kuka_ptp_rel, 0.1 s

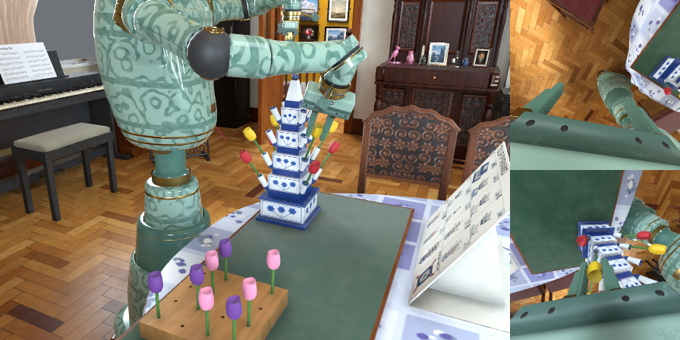R joints 73 47 -75 84 136 -107 -21, 460 -227 296, -25 36 -90, -97 -5 25, 24. L joints 98 76 -83 125 -125 122 -172, 346 340 422, 0 0 -100, 1 -100 0, 110. Torso joints 441. Base. Camera 469 -1248 568, -14 93 -34, 99 16 1

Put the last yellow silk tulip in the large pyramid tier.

R: PTP_REL {A1 -0.94, A2 -0.36, A3 0.02, A4 0.13, A5 -1.17, A6 1.04, A7 -0.33}
R: GRIP(20.1)
